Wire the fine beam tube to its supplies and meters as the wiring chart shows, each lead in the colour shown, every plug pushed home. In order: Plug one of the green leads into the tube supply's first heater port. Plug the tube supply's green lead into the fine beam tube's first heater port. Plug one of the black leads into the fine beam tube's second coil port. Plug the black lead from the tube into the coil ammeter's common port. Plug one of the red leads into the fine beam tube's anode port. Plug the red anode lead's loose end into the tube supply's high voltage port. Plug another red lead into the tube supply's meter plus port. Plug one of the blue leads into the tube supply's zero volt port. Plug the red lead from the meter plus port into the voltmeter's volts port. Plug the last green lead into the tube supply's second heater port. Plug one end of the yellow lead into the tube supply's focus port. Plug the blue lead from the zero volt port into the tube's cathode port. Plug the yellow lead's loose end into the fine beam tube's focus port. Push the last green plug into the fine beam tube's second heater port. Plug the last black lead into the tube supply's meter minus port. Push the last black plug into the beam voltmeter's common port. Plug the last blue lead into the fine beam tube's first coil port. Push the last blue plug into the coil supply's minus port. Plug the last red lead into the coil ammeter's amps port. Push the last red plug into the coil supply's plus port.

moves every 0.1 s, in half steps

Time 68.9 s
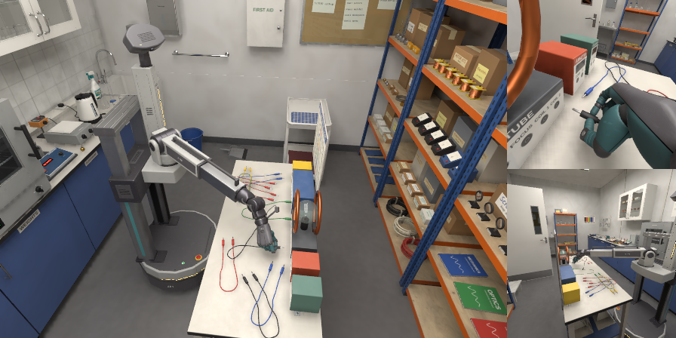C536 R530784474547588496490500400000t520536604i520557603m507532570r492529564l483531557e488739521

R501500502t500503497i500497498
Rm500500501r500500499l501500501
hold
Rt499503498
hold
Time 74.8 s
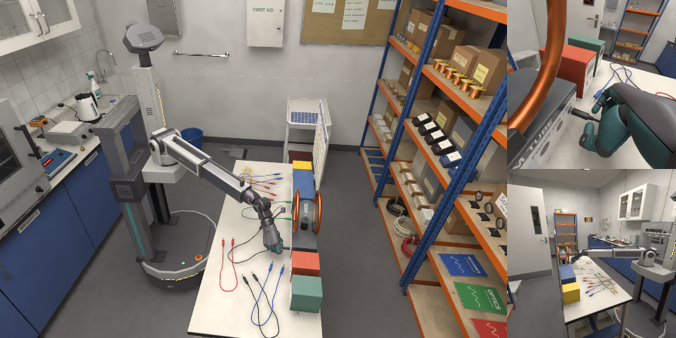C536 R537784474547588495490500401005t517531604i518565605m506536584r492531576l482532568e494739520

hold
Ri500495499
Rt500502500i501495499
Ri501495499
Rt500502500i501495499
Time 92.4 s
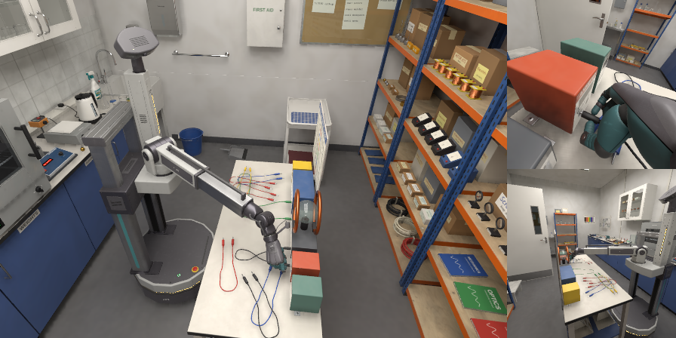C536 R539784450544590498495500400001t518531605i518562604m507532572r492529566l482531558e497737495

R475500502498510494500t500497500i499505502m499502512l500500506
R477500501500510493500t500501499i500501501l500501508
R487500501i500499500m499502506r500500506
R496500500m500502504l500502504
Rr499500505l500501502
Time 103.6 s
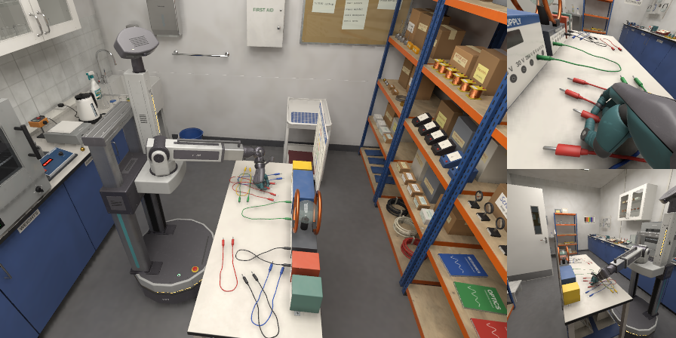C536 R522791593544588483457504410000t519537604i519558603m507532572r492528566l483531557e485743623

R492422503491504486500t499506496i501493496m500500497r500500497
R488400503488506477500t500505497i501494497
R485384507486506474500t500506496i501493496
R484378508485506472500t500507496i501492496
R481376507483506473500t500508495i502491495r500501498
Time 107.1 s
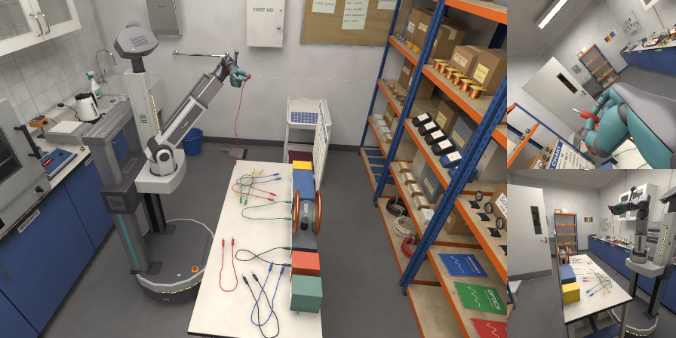C536 R495628606584517449448500415000t519536604i519559604m507533571r492529564l483531557e451640646

hold
hold
hold
hold
R507500481t500503498l501500502
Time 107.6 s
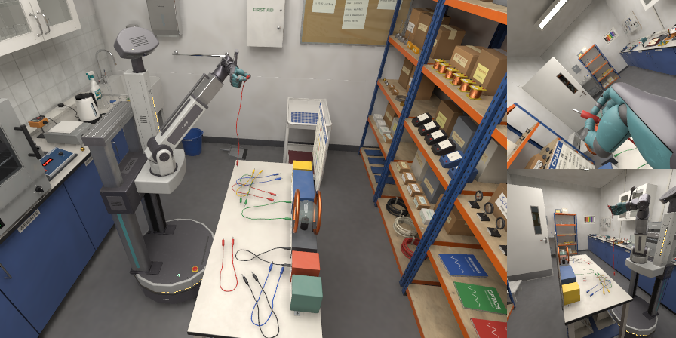C536 R495628606584517449448500415000t519536604i519559604m507533571r492529564l483531557e451639646

R511500462501502502500
R519502433502504503500
R527502407503506505500t500504498i501495497
R531502388504506507500
R534502379505506508500t499505497i501494497l500500501
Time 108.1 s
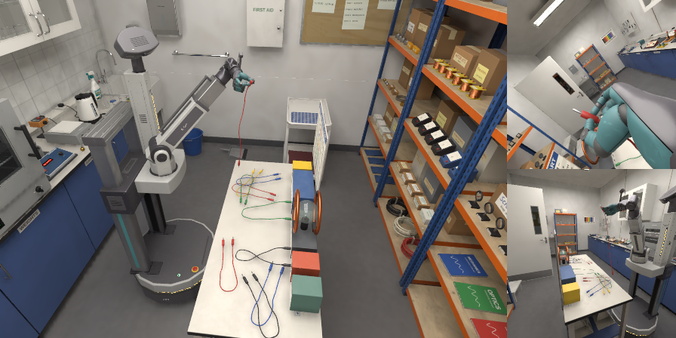C536 R499629590582521446445500416000t519536604i519558604m507533571r492529565l483531557e457638630

R536504373505506508500t500506496i502493496r500500498
R536504370505506508500t500507496i501492496m500500499
R535506372505504508500t501508495i502491495l501500500
R535510372505502508500t501509495
R536512373505502508500
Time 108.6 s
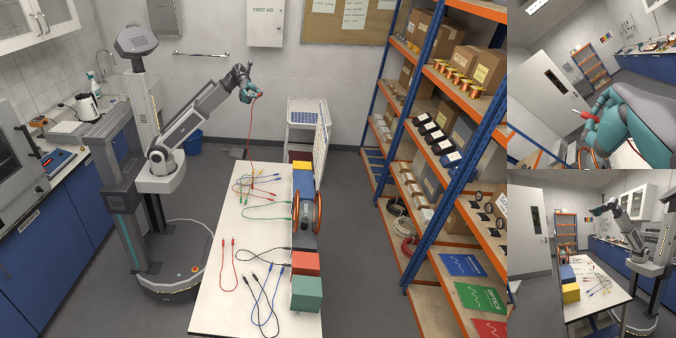C536 R509631551577531444442500419000t519536604i520557603m507533570r492529564l483531557e468635602

R536512373505502508500
R536516373506502510500
R534520374506502510500
R532522383507500507500
R527524397506500506500
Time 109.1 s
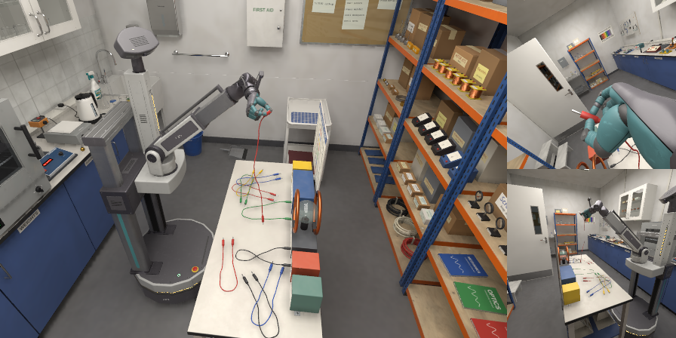C536 R517635520574539445440500420000t519536604i521557603m507533570r492529564l483531557e478634572

R522530427503502505500
R512534455502500506500
R490536473503500505500
R468538483503500505500t501508495i500493496
R449548483505500508500t501507495
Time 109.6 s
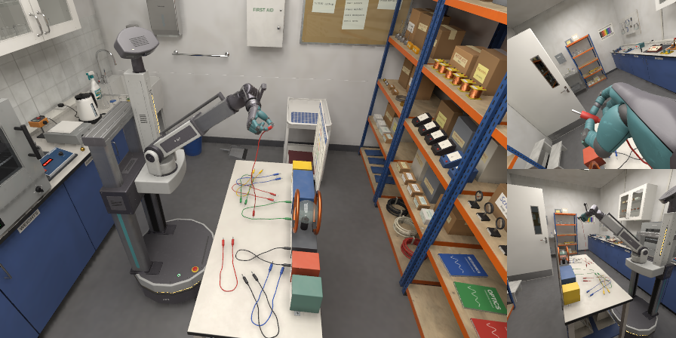C536 R517645505572545447440500420000t519536604i521557603m507533570r492529564l483531557e477640561

R437562479508500509500t501506496i500494497
R430574476509500511500t501507495
R428580477509500514500t501508495i501493496
R429590478511500517500t501509494i501491495
R432598479513498518500
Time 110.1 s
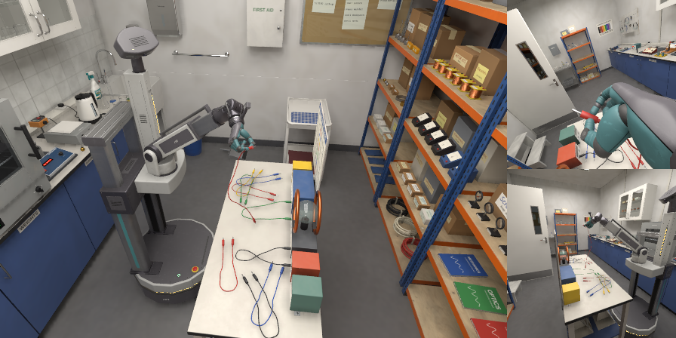C536 R497667499566557451441500419000t519536604i520558604m507533570r492529564l483531557e461655556

R438606485513498518500i501491494
R446614494512498519500
R465620508513496520500
R486626523515496519500
R509628532513494518500
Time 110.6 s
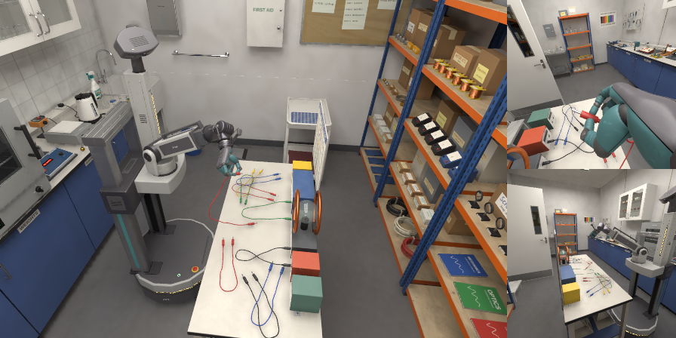C536 R485696499558571460444500417000t519536604i521557603m507533570r492529564l483531557e450677554

R528626537511490517500
R546620539509484514500
R560614538509480511500
R571608533510478508500
R578604529513478506500
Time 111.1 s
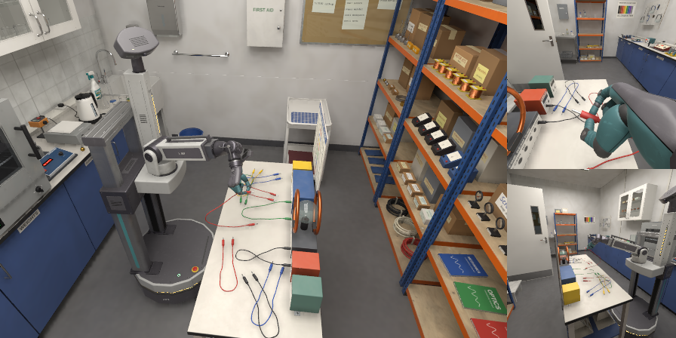C536 R497733510553581475457501410000t519536604i522557603m507533570r492529564l483531557e458700559

R585600522517476504500
R588596513520474502500
R586596505524474501500
R578596500525476503500
R567596498524478504500
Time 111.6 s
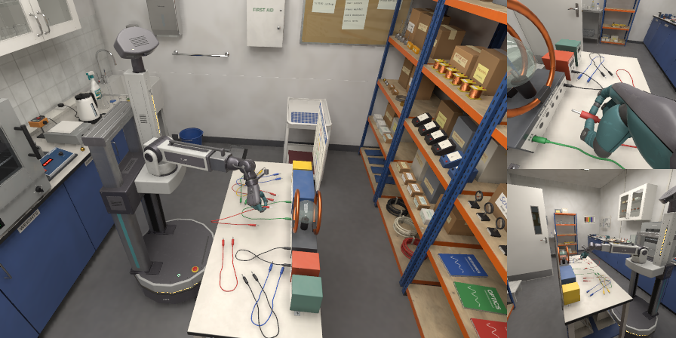C536 R518758515554584500476516404000t519536604i522557603m507533570r492529564l483531557e474717551

R557596497523478502500
R549586495517482501500
R542572492511488502500
R535548495506494501500
R528526496
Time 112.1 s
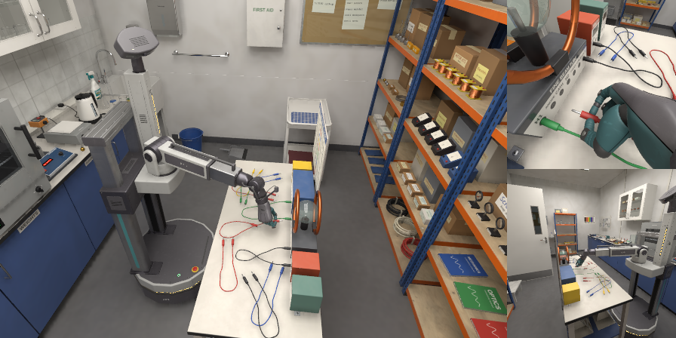C536 R531782515549584522490530405000t519536604i522557603m507533570r492529564l483531557e485732542

R515510498t501510493i499492495
R506502498t501507495i498494497
Rt500504497i499497499
hold
Rm500500501l501500501
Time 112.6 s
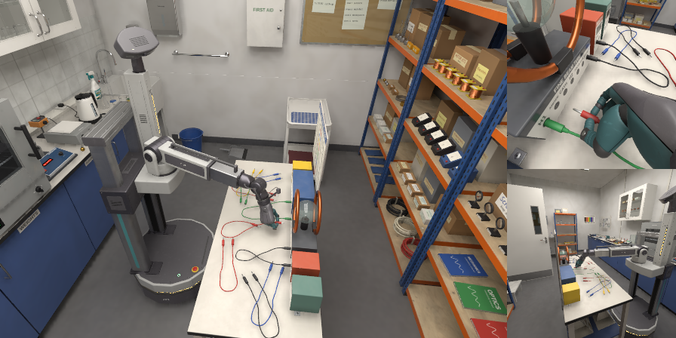C536 R534784515550584522490531405000t520536604i519558604m507533570r492529564l483531557e486733542

hold
hold
hold
R500500500
R499500503
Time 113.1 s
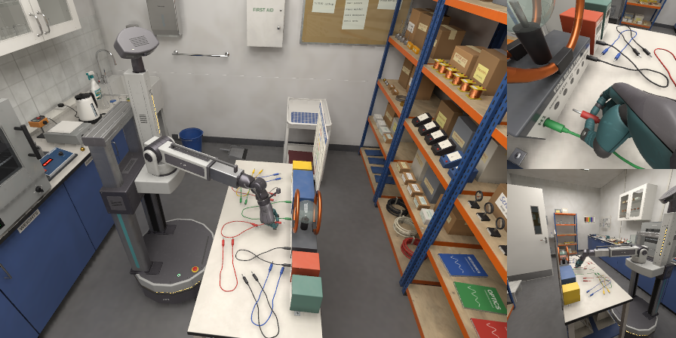C536 R534784515550584522490531405000t519536604i519559604m507532571r492529564l483531557e486733542

R499500503
hold
hold
R513500499502498506500
R525500498503496512500
R529498498501496513500
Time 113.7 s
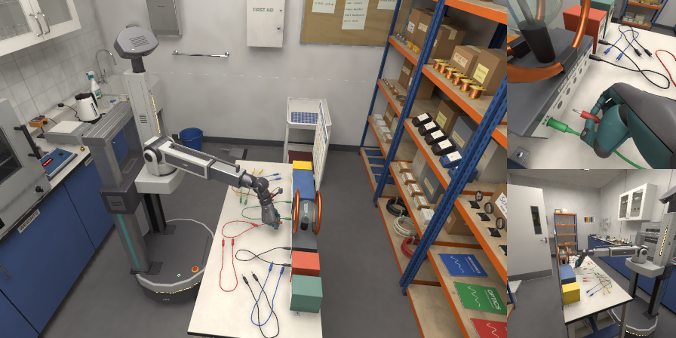C536 R536784515546586524490531406000t519536604i519559604m507532571r492529564l483531557e490732541

R528498499500498512500t500503498i501495497m500500501r500501499l501500502
R525498498
R521500499
R513500499
R511500498
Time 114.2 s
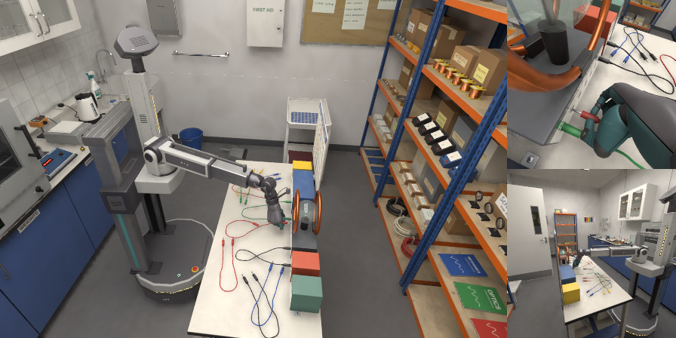C536 R542784515541588524489531405000t519536604i519558604m507532571r492529565l483531557e498731540

hold
R503500501
hold
hold
hold
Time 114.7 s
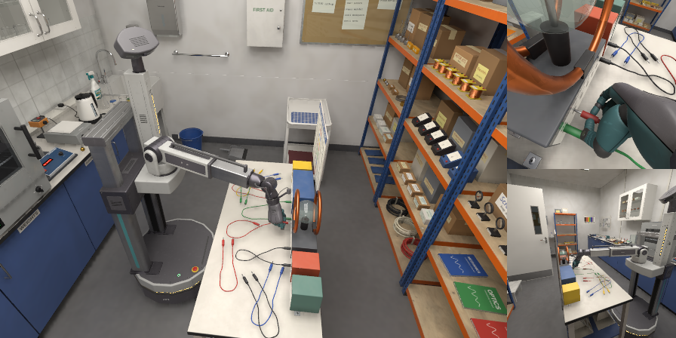C536 R542783515541588524489531405000t519536604i519558604m507532571r492529565l483531557e499731540

hold
hold
hold
hold
R503500501t500504498i501494496r499500499
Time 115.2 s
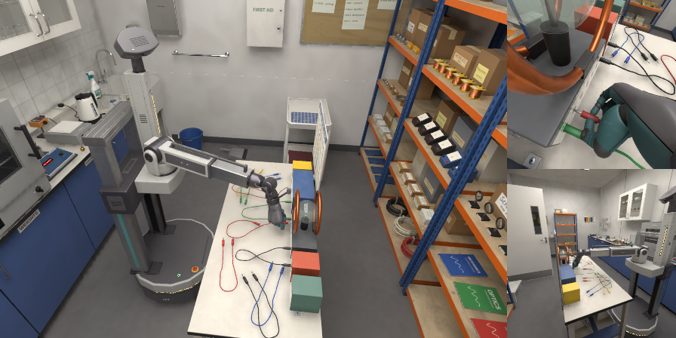C536 R542783515541588524489531405000t519536604i519558604m507532571r492529565l483531557e499731540

R506500498t500508496i502490494m500500501
R511500498t500511494i502488492
R513500499m500500499
R519502500t501515491i501487491r500500498l501500500
R522502500t503517489i502485490
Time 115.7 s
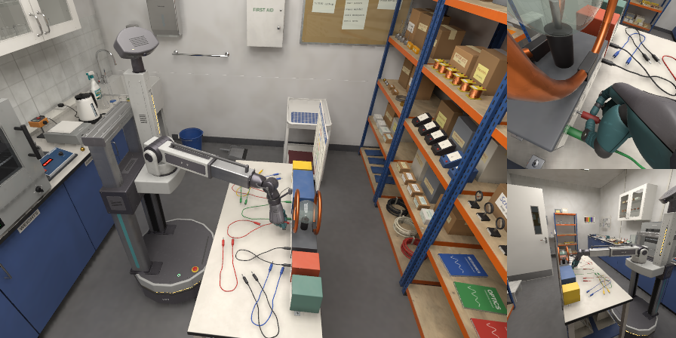C536 R545783514541588524489531406000t518536604i520557602m507532571r492529565l483531558e501731539

R523504499t503520487i503483488m500500499
R523502499500498500500t504522485i504482487
R519504500t505524483i505481485
Rt506524481i505480483
hold
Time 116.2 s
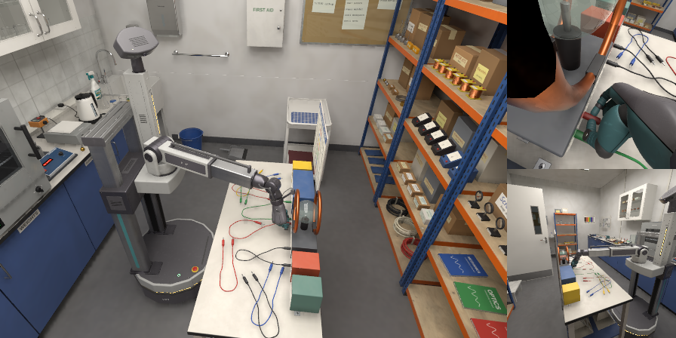C536 R547784514541588524490531405000t516537604i519556602m507532570r492529564l483531557e504731539

hold
hold
hold
hold
Rt506524483i505480485
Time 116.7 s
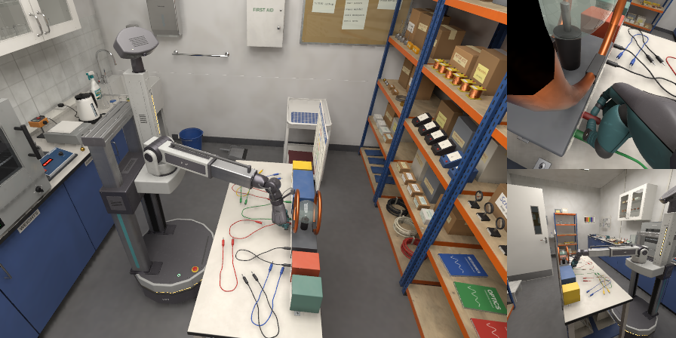C536 R547784514541588524490531405000t516538604i519556602m507532570r492529564l483531557e504731539

R504504502t503512493i502490494r500500499l501500500
R498504501t500499500i500500499r500500499l500500499
R497504502i500501500r499500500l500500501
R499502503r499500500l500500501
R497490502t500499499i500500501r500500501l500500501
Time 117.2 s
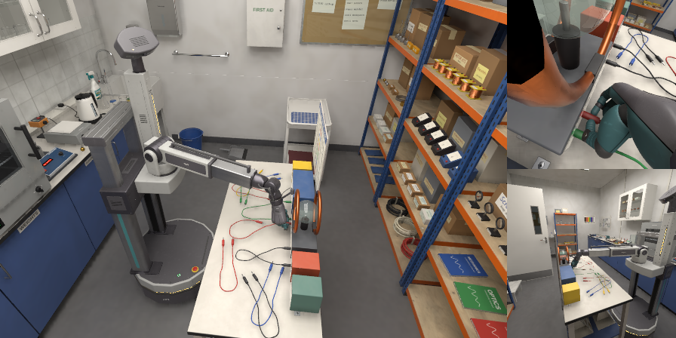C536 R547784514541588524490531405000t517536605i519559603m507532570r492529564l482531557e503731539

R489476502496500500500t500498500i500501500r501500500
R481470503483502496500t500494500i499505501m500500502r500500501l501500501
R474470504471504495500t500492501i498509501m500501508r499501506l501500505
R473474503465504494500t501494501m499502511l500499507
R478482502467502493500t501497500i499504501l500501509
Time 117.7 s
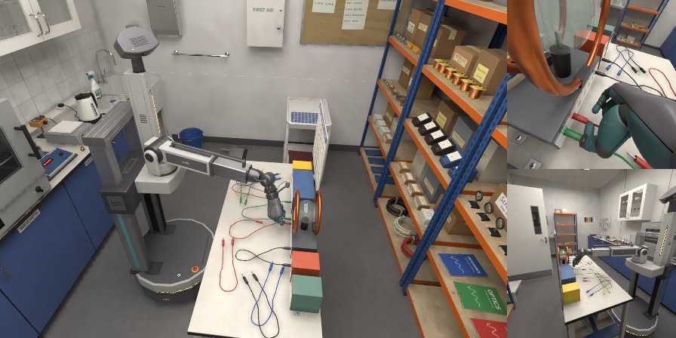C536 R541776514544589507489513401006t517529605i518566604m507533577r492529570l483530561e496728548

R485490502475500494500r500501503l500501504
R490494504483500496500t500500499m500501503r500501503l500501503
Rm500501503r500501503l500501502
R500500500m500501503r500501503l500501502
Rm500501503r500501503l500501502
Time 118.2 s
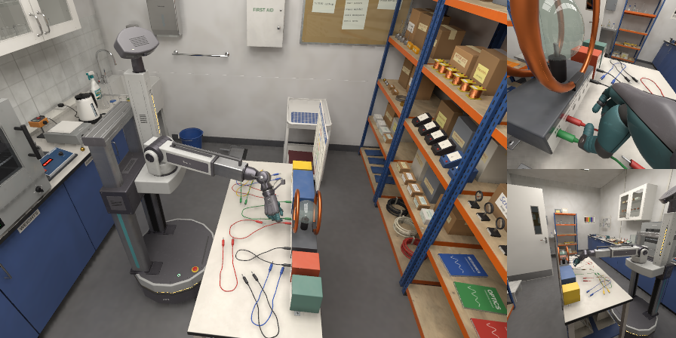C536 R539774514547588495489500401008t517528604i518568605m506535584r492531576l482532567e492730553

Rm500501503l500501502
R497500499m500501503r499500502l500501504
R483500504499504503500m500501502
R464502511500508507500r500500501l500500502
R436502522503512512500
R411502528504516517500
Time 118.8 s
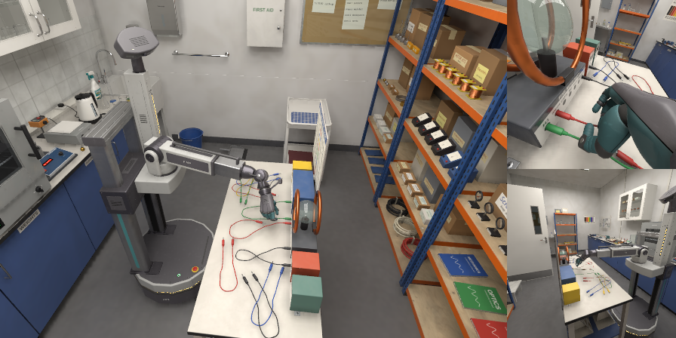C536 R533775516544590493485500401009t517528604i518567605m506536587r491532578l482532570e487729556

R401502530504520517500
R399506531505520518500
R413516527505516516500
R433526521504510510500
R458528512502504506500
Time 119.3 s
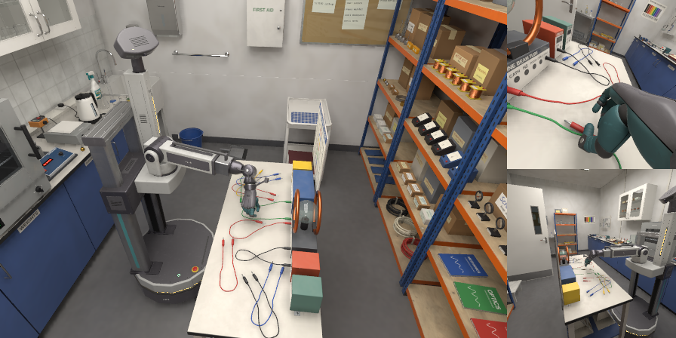C536 R507777524530595491470500405009t517528604i518567605m506536587r492532578l482532570e472730564

R477522508
R490512504
hold
hold
hold
hold
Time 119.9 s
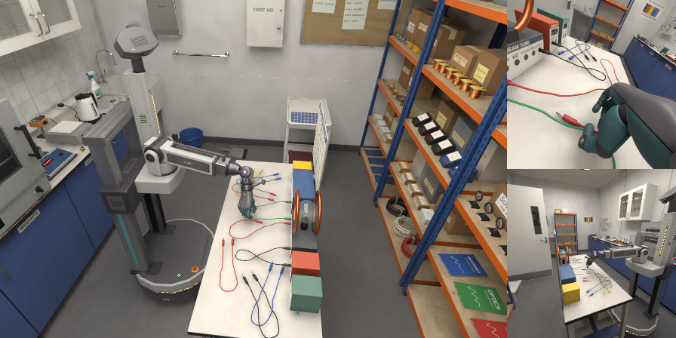C536 R502781525528596491469500405009t517528604i518567605m506536587r492532578l482532570e470732565

R512512493501502497500t500501500
R524526485501502494500t500503499i500497499m500500499r500499499
R530534481501502490500t500501500i500499500m500501500
R530538481501502490500t500502500i500498500m500501500r500500499
R520538487500502493500t501506498i501494498m500499497r500499497l501500498
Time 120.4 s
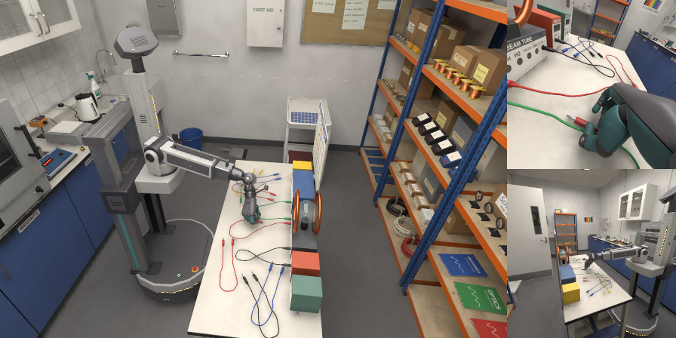C536 R508789521534594491467503406006t517530604i518566605m506537586r492531578l482532570e474738562

R510532494501500497500t500499500i500499500m500500501r499500500l500500501
R503528498t500503499i501496498m500499499r500500498l501500499
R501530497t499496505i500500501m500501502r500500501l500500502
R501526497t498498506i500496500
Rt497498508i500496500r500500501
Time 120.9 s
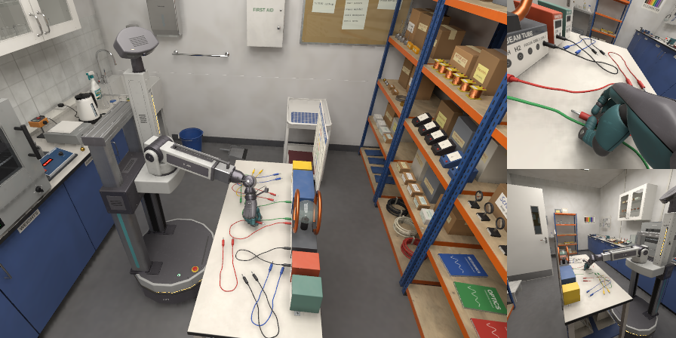C536 R509792521535593491467503406000t521537595i518561604m507536586r491531578l482532570e474742561

hold
Rt497499509i501496499
Rt497499509i501496499
Rt497499509i501496499
Rt497499509i499500500
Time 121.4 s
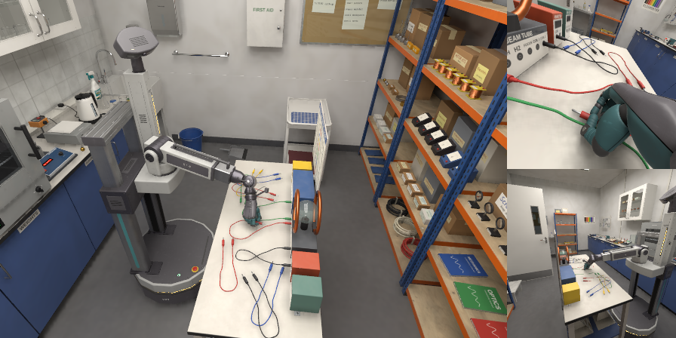C536 R509792521535593491467503406000t521541594i519558604m507537587r491531578l482532571e475742561

Rt497498510
Rt497499510
hold
Rt496498509i500499499
Ri500499499
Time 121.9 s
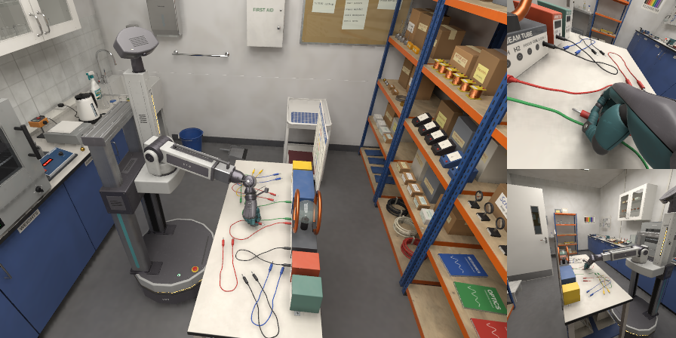C536 R509792521535593491467503406000t521546594i518560605m507537587r491531578l482532571e475742561

Rt496496510
Ri500499499
Rt496496510
Ri500499499
hold
Rt496492510i500497499
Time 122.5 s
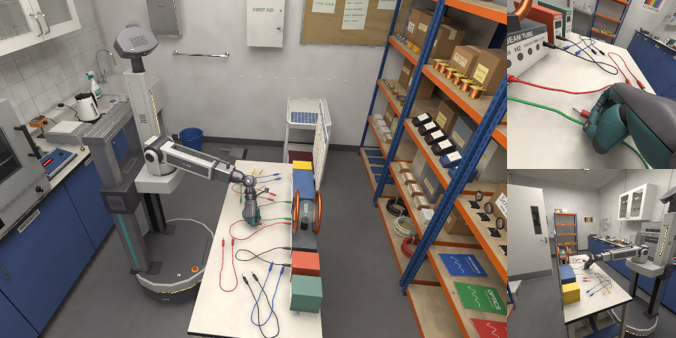C536 R509792521535593491467503406000t521547594i518561605m507537587r491531578l482532571e475742561

Rt497496508i501493496m500498497r500499497l501500498
Rt497500507i502489494m500498496r500499496l502499496
Rt498501506i503488493m500498496r500499496
Rm500498496r500499496l502500496
Rt498502506m500498496r500499496l502500496
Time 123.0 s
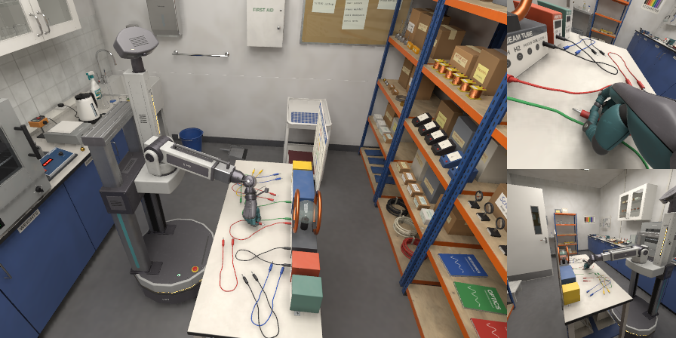C536 R509792521535593491467503406000t522546594i522558604m507534582r492530575l483531566e475742561

Ri499491494m500498496r500499496
Rt497500507i498493496m500499496r500499496l501499496
Rt496496509i497496498m500499496r500499496
hold
R503516501t497493510m500501499r500501498l500501501
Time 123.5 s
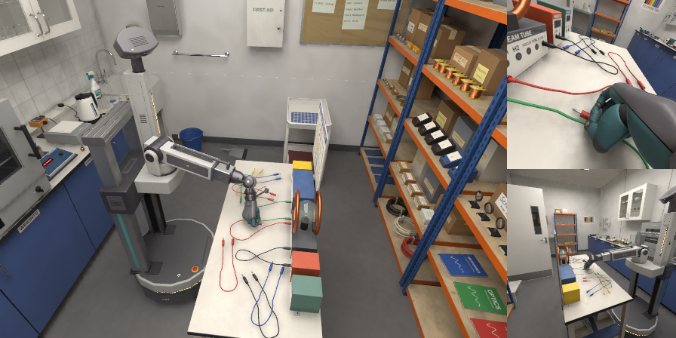C536 R509792521535593491467503406000t521550592i519558603m507532577r492529570l484530561e475742561

R502506503m500501501l500501503
R505496511m500501501l500501502
R513494532t498494509i501495497m500500499r500500498l500500501
R519498552t499496507i502493496m500500498r500500496l500500499
R520500558t499499504m500499496r500499496l500500498
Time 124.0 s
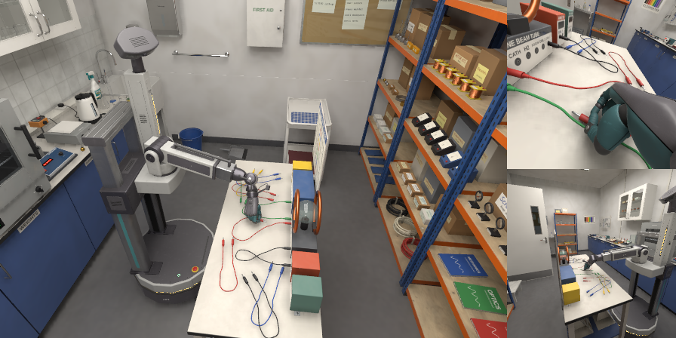C536 R511791527535593491467503406000t519546599i519558604m507533576r492530569l483531561e476740566

R521504555i501493496m500499496r500499496l501500497
R517508541t499502501m500500496r500500496
R509512525m500500497r500500496l501500498
R506512513i501494496
Rt499500502
